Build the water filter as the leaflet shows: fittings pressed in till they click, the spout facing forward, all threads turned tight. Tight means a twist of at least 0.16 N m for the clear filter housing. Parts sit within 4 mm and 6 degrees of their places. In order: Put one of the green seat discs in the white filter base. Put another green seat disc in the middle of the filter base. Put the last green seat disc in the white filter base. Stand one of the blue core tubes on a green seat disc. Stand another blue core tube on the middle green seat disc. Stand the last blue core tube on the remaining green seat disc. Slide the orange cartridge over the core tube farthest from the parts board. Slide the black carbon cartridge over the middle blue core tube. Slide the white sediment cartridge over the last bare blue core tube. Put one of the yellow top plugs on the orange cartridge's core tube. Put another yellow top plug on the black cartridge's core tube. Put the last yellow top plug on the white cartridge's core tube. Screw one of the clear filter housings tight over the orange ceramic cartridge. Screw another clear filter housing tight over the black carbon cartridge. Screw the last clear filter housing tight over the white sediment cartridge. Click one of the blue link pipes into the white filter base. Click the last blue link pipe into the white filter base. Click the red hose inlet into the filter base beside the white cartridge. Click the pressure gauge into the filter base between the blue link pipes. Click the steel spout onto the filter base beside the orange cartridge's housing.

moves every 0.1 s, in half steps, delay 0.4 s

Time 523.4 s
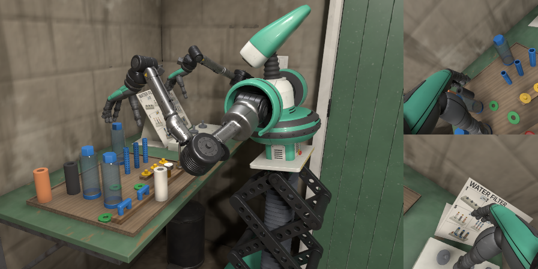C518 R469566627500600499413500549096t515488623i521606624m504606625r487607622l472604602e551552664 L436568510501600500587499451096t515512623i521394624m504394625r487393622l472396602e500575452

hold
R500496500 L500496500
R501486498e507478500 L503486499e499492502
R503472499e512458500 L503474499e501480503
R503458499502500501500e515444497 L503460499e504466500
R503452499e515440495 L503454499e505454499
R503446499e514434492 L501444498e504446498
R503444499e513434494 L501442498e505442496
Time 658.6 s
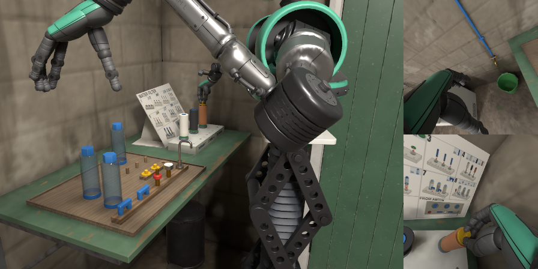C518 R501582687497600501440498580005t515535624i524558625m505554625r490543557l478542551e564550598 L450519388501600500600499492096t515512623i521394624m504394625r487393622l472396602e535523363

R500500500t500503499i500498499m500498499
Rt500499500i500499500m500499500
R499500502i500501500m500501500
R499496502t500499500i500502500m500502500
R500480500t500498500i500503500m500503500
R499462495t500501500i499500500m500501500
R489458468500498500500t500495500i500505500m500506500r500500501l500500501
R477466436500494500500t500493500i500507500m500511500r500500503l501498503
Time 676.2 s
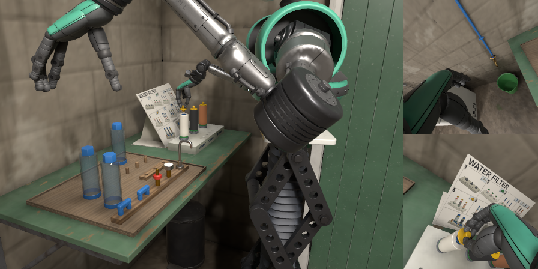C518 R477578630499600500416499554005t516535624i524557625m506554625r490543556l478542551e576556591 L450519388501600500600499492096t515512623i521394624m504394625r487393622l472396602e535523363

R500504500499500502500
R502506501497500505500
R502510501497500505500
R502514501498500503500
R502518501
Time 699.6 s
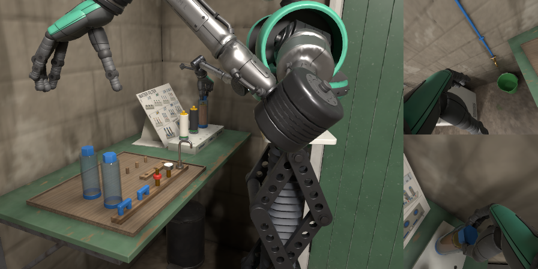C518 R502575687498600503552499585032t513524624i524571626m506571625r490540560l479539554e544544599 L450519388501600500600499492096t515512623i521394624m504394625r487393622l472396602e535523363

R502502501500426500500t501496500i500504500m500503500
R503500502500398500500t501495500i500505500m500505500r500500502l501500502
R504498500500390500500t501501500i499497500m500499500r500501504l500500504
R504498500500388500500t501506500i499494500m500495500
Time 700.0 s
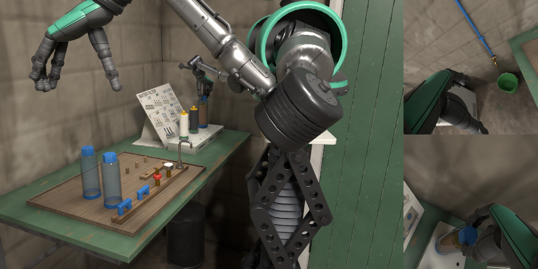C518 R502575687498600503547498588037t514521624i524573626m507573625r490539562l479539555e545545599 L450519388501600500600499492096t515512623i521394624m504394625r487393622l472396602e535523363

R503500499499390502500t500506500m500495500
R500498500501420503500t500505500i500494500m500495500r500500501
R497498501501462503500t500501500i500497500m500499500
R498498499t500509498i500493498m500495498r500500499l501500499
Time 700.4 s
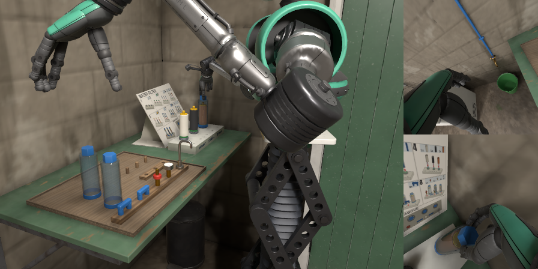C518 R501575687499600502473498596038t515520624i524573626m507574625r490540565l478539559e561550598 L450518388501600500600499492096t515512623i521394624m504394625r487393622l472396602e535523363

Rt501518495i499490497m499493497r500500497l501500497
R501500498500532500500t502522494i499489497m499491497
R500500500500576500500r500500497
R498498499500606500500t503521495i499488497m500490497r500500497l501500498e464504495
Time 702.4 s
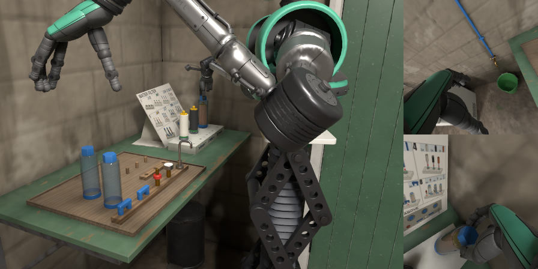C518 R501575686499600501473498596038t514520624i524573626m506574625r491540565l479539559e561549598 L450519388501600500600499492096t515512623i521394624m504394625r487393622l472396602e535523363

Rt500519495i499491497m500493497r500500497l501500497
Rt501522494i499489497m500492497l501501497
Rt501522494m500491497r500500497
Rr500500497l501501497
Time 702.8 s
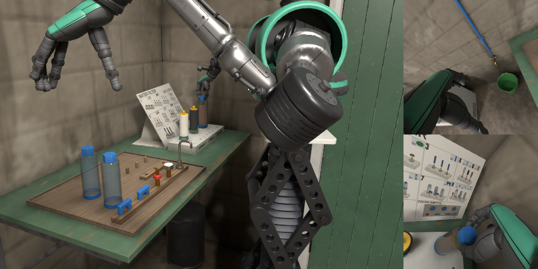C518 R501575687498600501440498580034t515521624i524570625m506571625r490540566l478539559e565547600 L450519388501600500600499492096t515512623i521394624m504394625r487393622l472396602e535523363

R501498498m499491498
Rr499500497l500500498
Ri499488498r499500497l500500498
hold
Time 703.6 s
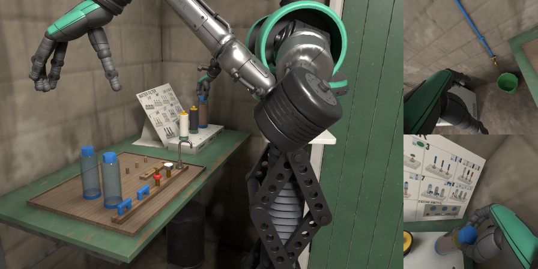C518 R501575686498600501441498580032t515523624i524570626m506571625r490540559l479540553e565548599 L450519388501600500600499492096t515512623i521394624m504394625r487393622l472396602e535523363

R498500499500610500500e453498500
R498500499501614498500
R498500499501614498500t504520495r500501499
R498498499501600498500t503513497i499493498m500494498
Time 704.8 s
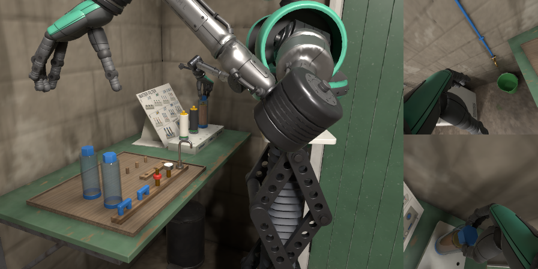C518 R502575687498600503552499586036t512521624i525572626m506574625r490541557l478542551e545544600 L450519388501600500600499492096t515512623i521394624m504394625r487393622l472396602e535523363

R503496499499384502500t502506500i499494500m500495500
R500496500501398503500i499494500m500495500l500500505
R499496502501440503500t500504501i500498500m500500499
R498498499501478503500t500503499i500495499m500497499
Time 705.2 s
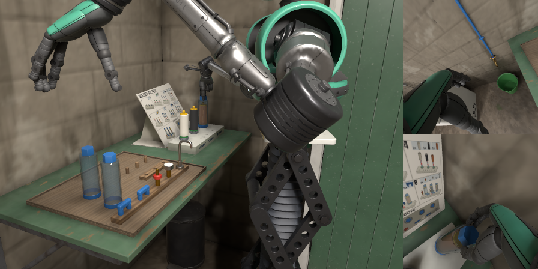C518 R501576686499600501481499598042t514518624i524575626m506576625r490540561l479539555e561549598 L450519388501600500600499492096t515512623i521394624m504394625r487393622l472396602e535523363

Rt500512497i499492498m500494498r500500497l500500498
R498500499500510500500t501520494i499488497m500490497
R500500500500542500500t502521494l501500497
R501498498500572500500i499488497m500490497r500500497l501501497
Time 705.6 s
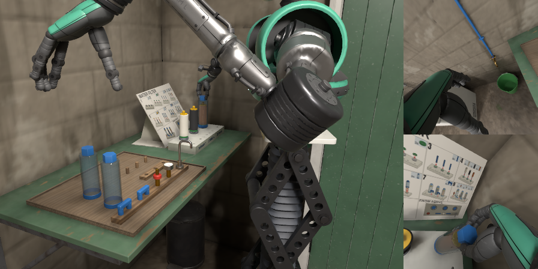C518 R501575686498600501437498578035t515522625i524571626m506573625r490540566l479539560e565547600 L450518388501600500600499492096t515512623i521394624m504394625r487393622l472396602e535523363

R498498499500586500500
R498500499500588500500r500500497l500500498e462498501
R498500499500588500500r500500497l500500498
R498500499501588498500
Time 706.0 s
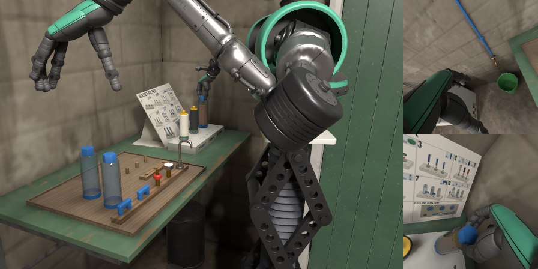C518 R501575686498600502460498592032t514524624i525570625m507572625r490540563l479539556e564549599 L450518388501600500600499492096t515512623i521394624m504394625r487393622l472396602e535523363

R497498501499588497500t505520494r500501497l500501498
R497498501498578499500t503513497i499493498m499493498r500500499l500500499
R500498500500544500500t501503500i500498500m500498500r500500501l500500501
R500498500t500499500i500501500m500501500
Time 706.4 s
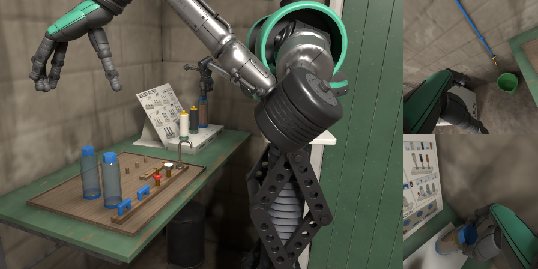C518 R502575687498600502522498597031t513524624i524570625m507571625r491540559l479540554e554547599 L450519388501600500600499492096t515512623i521394624m504394625r487393622l472396602e535523363

Rt500499500i500502500m501502500
R500500500500486500500t501499500i500502500m500502500
R502500501500446500500t501498500i500502500m500502500
R503502502498408499500t501495500i500505500m500505500r500500502l500500501
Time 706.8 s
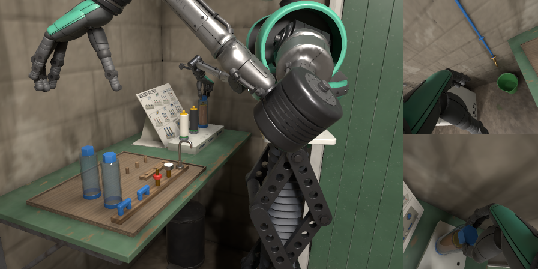C518 R502576687498600503555499584034t513522624i525571626m506572625r491540559l479540554e545543600 L449519388501600500600499492096t515512623i521394624m504394625r487393622l472396602e535523363

R504500500500392500500t501495500i499505500m500503500l500499502
R504498500500388500500t502504500i499494500m500496500r499500506l500499505
R503498499500388500500t501505500i499494500m500495500
R500496500501402503500m500495500
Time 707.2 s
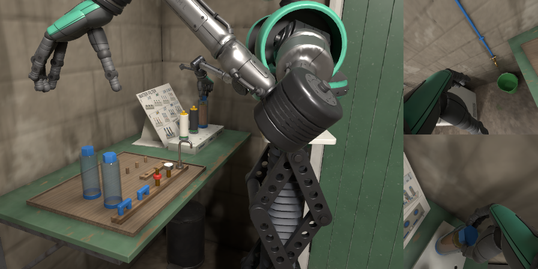C518 R501576687499600502523499597040t513520624i525574626m507576625r491540560l479540554e553547599 L449519388501600500600499492096t515512623i521394624m504394625r487393622l472396602e535523363

R498496499501442503500t500504500m500499500
R498498499501478503500t500500501m500501500
Rt501505499i500495499m500498499r500500499
R501500498500514500500t501514497i499491498m499493498r500500497l501500498
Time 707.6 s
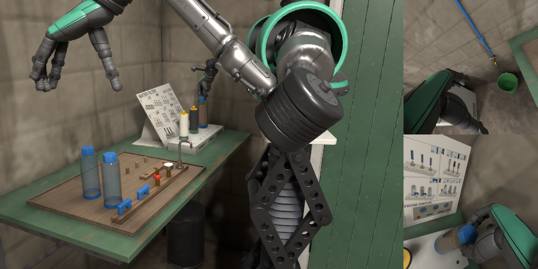C518 R501575686499600501449498586035t515522624i524572626m507573625r490540566l478539559e565548599 L450518388501600500600499492096t515512623i521394624m504394625r487393622l472396602e535523363

R500500500498554499500t502521494i499487497m499490497
R498500499498592499500r500500497l501501497
R498500499500610500500t503520495i499487497m500490498r500500497
R498500499502614501500l501500498e436486506
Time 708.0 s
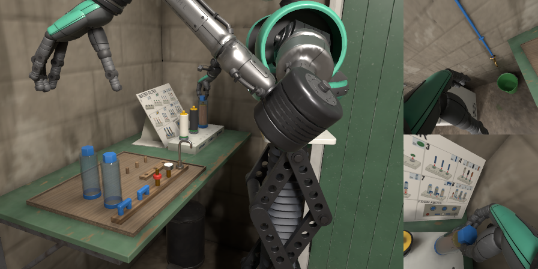C518 R501575686498600502443498582033t515523624i524571626m506572625r490540565l479539559e566548600 L450519388501600500600499492096t515512623i521394624m504394625r487393622l472396602e535523363

R497500498501614498500r500500497l500500498
R497500501501600498500t502513497i499492498m500493498r500500499
R498500499501558498500t501503500i499498500m500498500r500500501l500500501
R500500500t501499500i500501500m500501500
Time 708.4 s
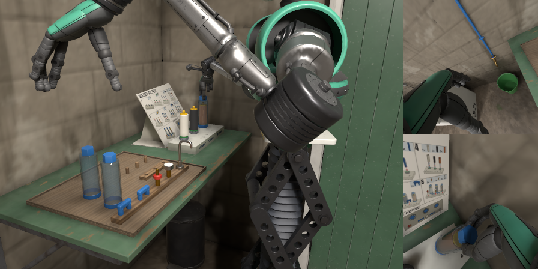C518 R502575687497600502512498599032t514524624i524570626m506572625r490540562l479540556e557548599 L450519388501600500600499492096t515512623i521394624m504394625r487393622l472396602e535523363

R502500501498500499500t501499500i500502500m500501500
R502500501498484499500t501498500i500502500m500502500
R502500501500446500500t501498500i500503500m500502500
R502502501499410502500t501495500i500506500m500505500r500500501l500500501
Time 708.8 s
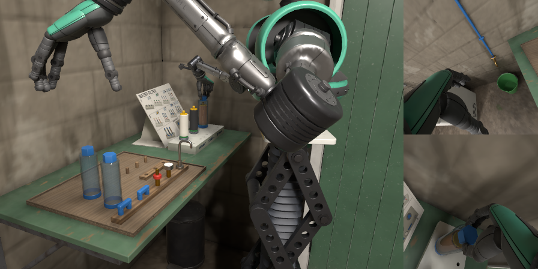C518 R502576687499600503555498583034t513523624i524571626m507573625r490540562l479540556e545543600 L449519388501600500600499492096t515512623i521394624m504394625r487393622l472396602e535523363

R504500500500392500500t501495500i500504500m500503500r500500502l500500502
R504498500500388500500t501505500i499494500m500495500r500500504l500499503
R503496499500388500500t501506500i499494500m500495500
R500496500501402503500i500493500m500495500
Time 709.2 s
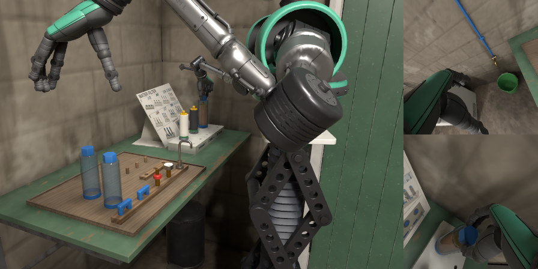C518 R501576687499600502523498597040t514520624i524575626m507575625r490540562l479540556e554547599 L449519388501600500600499492096t515512623i521394624m504394625r487393622l472396602e535523363

R499498502501442503500t500504500i500498500m500499500
Rt500505499i500495499m500497499
R498498499499496502500t501513497i499491498m500493498r500500498l501501498
R499498497499512502500t501521494i499488497m499490497r500500497
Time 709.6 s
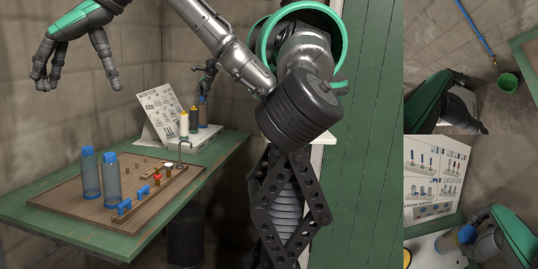C518 R501575686499600502448498586035t515523624i524572626m507573626r490540566l478539559e566547600 L450518388501600500600499492096t515512623i521394624m504394625r487393622l472396602e535523363

R498500499500554500500t502521494l501501497
R498500499500592500500t503521494i498487497m499489497r500500497
R498500499500610500500r500500497l500500498
R497500501501614498500l500500498
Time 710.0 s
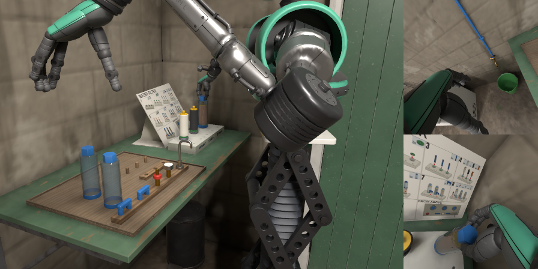C518 R501575686498600501443498582032t514524624i524571626m506572625r490540564l479539558e566547600 L450519388501600500600499492096t515512623i521394624m504394625r487393622l472396602e535523363

R496500500501614498500r500500497l500500498
R497498498501602498500
R497496498501562498500r500501497l500501498
hold
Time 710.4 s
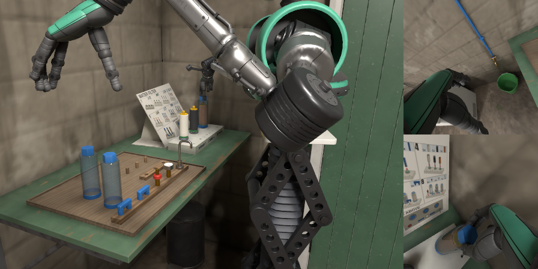C518 R502576687498600502511499599031t513524624i524570626m506571625r490540561l479540555e557548599 L450519388501600500600499492096t515512623i521394624m504394625r487393622l472396602e535523363

hold
R500498500500498500500t505519495i499489497m500490497r500501499l500500499
R500498500500496500500t502509499i500495499m500496499e509498505
R499498502500496500500t499500500i500501500m500501500r500500501l500500501
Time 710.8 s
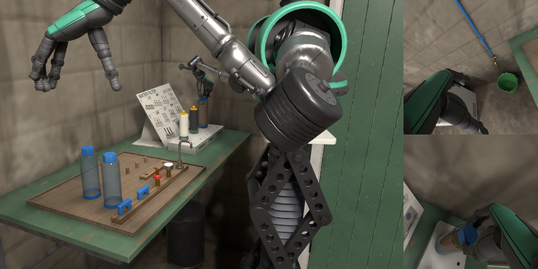C518 R502576687499600503556498583031t513524624i523570626m505571625r490541558l478541553e544543600 L450518388501600500600499492096t515512623i521394624m504394625r487393622l472396602e535523363

R499498502500490500500t499499500r500499501l500500501
R500500500499454502500t500499500i500502500m500502500
R502502501498414499500t500498500i500502500m500502500
R504500500498394499500t500496500i500503500m500504500
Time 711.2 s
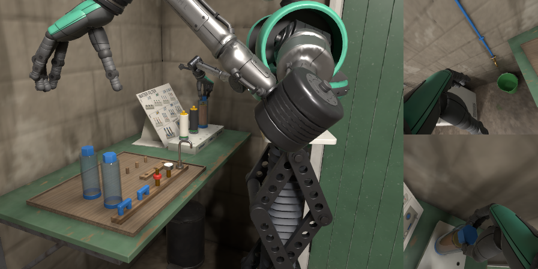C518 R502576687499600503555498584032t513524624i524570626m505571626r490541557l478541552e545543600 L450518388501600500600499492096t515512623i521394624m504394625r487393622l472396602e535523363

R506498501500390500500t502501500i500495500m501496500r500500508l501498507
R504498500501388503500t502501500i500493500
R500500500501394503500
R498498499501432503500t501502500i500497499m500499499
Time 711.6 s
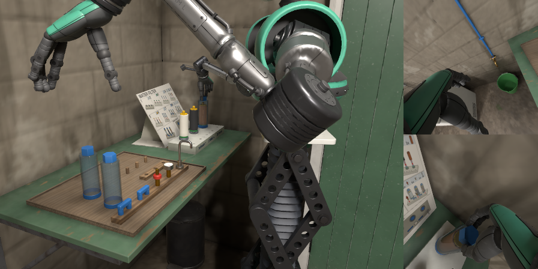C518 R501576687499600501506499600039t513520624i524574626m505575626r490540558l478541553e558547600 L450519388501600500600499492096t515512623i521394624m504394625r487393622l472396602e535523363

Rt501510498i499494498m500496498r500500499l500501499
R499500497500494500500t501518496i499490497m500492497r500500497l501500497
R499500497500506500500t502522494i498488497m500490497
R501498498500546500500m500490497r500500497l501500497
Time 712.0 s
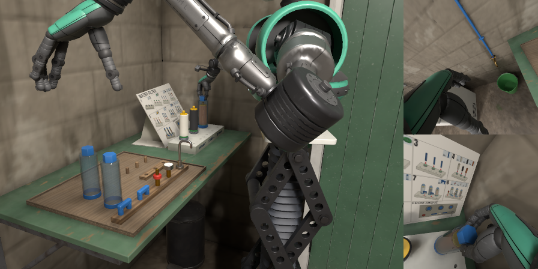C518 R501575687498600502442498581035t515521624i524570626m506571626r490540566l479539560e567547600 L450518388501600500600499492096t515512623i521394624m504394625r487393622l472396602e535523363

R499500497500588500500m500489497r500500497
R498500499500610500500i499488497l500500497
R497500498500614500500r500500497l500500498
R497500498500616500500
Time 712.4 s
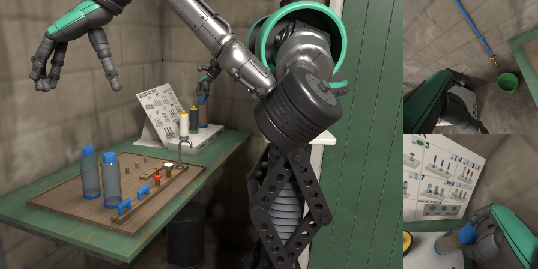C518 R501576686498600501450498587032t514523624i524569626m506571625r490540563l479539557e566547600 L450519388501600500600499492096t515512623i521394624m504394625r487393622l472396602e535523363

R495498497501608498500t503516497i498491498m500492498l500500499
R497498498501568498500t502505499i499497499m500497499r500500501
R499498502t501499500i500501500m500500499l500500501
Rt501498500i500501500m500501500e501492505
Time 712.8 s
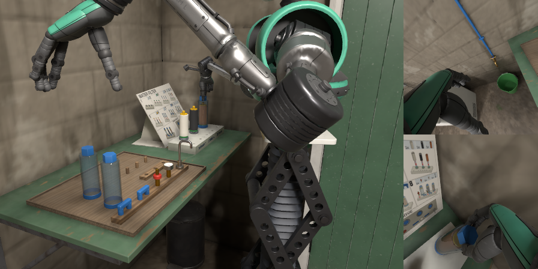C518 R502576687498600502527499596031t513524624i525569625m506571625r491540560l479539554e553547600 L450518388501600500600499492096t515512623i521394624m504394625r487393622l472396602e535523363

R500498500500492500500t501498500i500502500m500501500
R502500501500456500500t501498500i500502500m500502500
R502502501498416499500t501495500i500507500m500505500r500500501l500500501
R504500500498394499500t501496500m500505500r500500502l500500502
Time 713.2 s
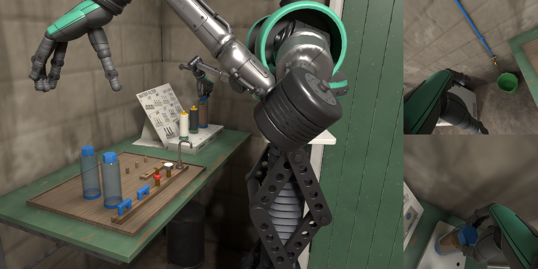C518 R502576687499600503554498584035t512521624i524570626m506572625r491540561l479539555e546543601 L450519388501600500600499492096t515512623i521394624m504394625r487393622l472396602e535523363

R504498500499388502500t502503501i499495500m500497500r499500505l500500505
R503498499501388503500i499494500
R500498500501396503500t501506501i500494500
R499496502502434501500t501506500m500495500
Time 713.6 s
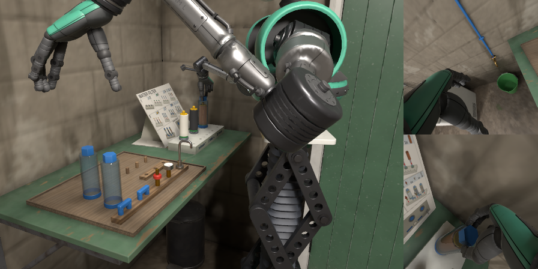C518 R501576687499600501507499600044t513517624i524576626m506577625r491540562l479539556e558547600 L450519388501600500600499492096t515512623i521394624m504394625r487393622l472396602e535523363

Rt501505499i500496499m500498499
R498500499499496502500t501513497i499492498m500494498r500501498l501500498
R499500497499506502500t501521494i498489497m500492497r500500497
R499500497500544500500t501522493i498489497m500491497l501500497
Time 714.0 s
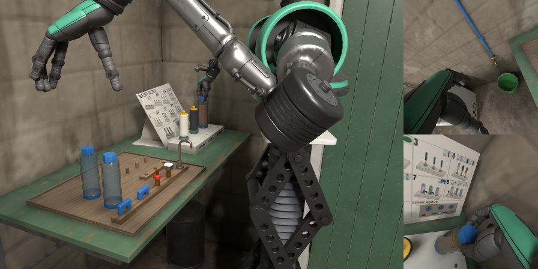C518 R501576686499600502442498582035t515522625i524571626m506572626r490540566l478539560e567546601 L450518388501600500600499492096t515512623i521394624m504394625r487393622l472396602e535523363

R498500499500586500500t502522494i499488497m500489497r500500497l501500497
R498500499500608500500i499487497r500500497
R498500499500614500500l501500498
R496500500501616498500t504522494i498488497r500500497l500500498
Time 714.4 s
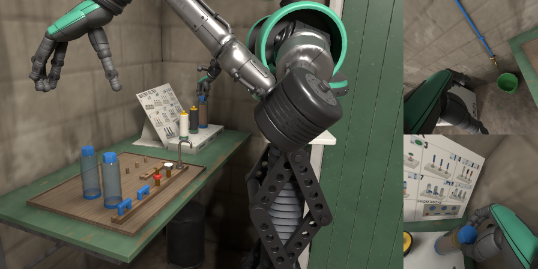C518 R501576686498600501451498587032t514524624i524570625m506571625r490540564l479539558e567547600 L450518388501600500600499492096t515512623i521394624m504394625r487393622l472396602e535523363

R496498500501608498500t504517496i498491498m499492498
R498498499501568498500t502506499i499497499m500497499r500501500l500500501
R500498500t501499500i500501500m500501500r500500502
R502498501498502499500t501499500i501501500
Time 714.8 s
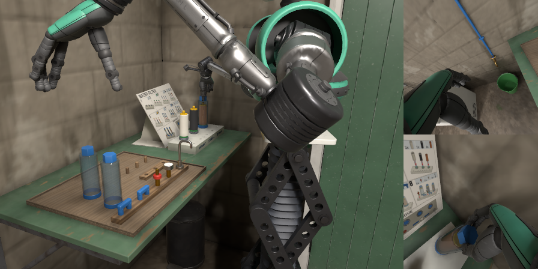C518 R502576687498600502528498596031t512524624i525569625m507571625r490540561l479539555e554546600 L450518388501600500600499492096t515512623i521394624m504394625r487393622l472396602e535523363

R502498501498490499500t501498500i500502500m500502500
R502500501500454500500t501498500i500502500m500502500
R502502501500416500500t501494500i500506500m500505500r500500501e585528497
R504500500500394500500t501495500i500505500m500505500r500500502l500500502
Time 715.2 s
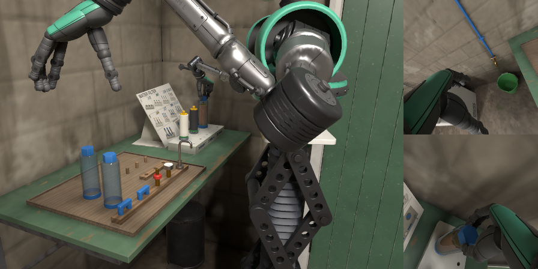C518 R502576687499600503555498584035t512522624i524571625m506573625r490540561l479539556e546543601 L450519388501600500600499492096t515512623i521394624m504394625r487393622l472396602e535523363

R504496500499390502500t502504500i499496500m500496500r500500504l500500504
R503498499499388502500i499494500m500495500
R500498500502396501500
R499498502502432501500t501500500i500499500m500495500
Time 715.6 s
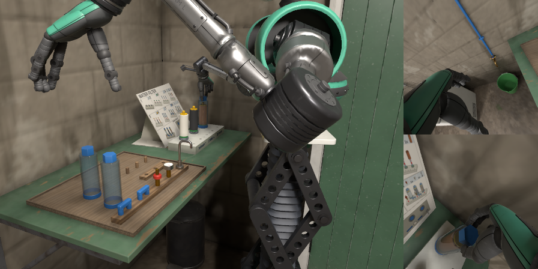C518 R501576687499600502507498600044t514517624i525576625m506577625r490540562l479539556e559547600 L449519388501600500600499492096t515512623i521394624m504394625r487393622l472396602e535523363

Rt500503499i500497499m500497499
Rt500512497i499493498m500494498r500501498l500500498
R499498497499508502500t501521495i499489498m500492497r500500497l501500497
R501498498499544502500t501522495i499490498m500491497
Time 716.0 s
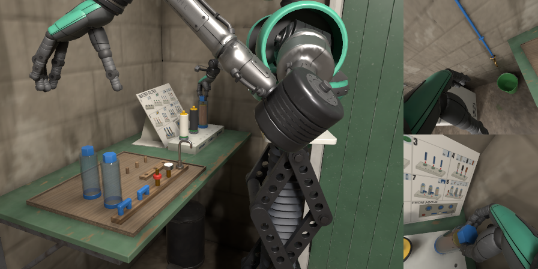C518 R501576686499600502442498582035t515522624i524572626m506573626r490540566l479539560e568546601 L450518388501600500600499492096t515512623i521394624m504394625r487393622l472396602e535523363

R498500499500586500500i499489498r500500497l501501497
R498500499500608500500m499490497r500500497
R498500499501614498500l500500498
R496500500501614498500t504520494i498489497r500500497l500500498
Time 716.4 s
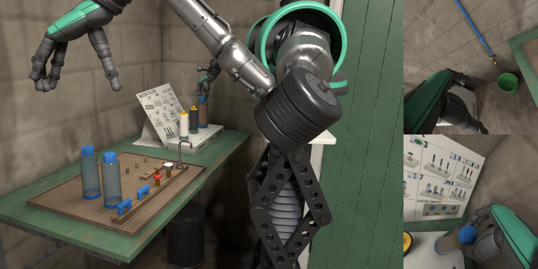C518 R501576686498600501451498587032t514524624i524570625m506571625r490540563l479539557e567547600 L450518388501600500600499492096t515512623i521394624m504394625r487393622l472396602e535523363

R496498500501606498500t503515496i499491498m500492498
R498498499501568498500t501505499i500497499m500497499r500501500l500501500
R500498500t501500500i500501500m501500500r500500502l500500501
R502498501500502500500t501499500i500502500m500501500
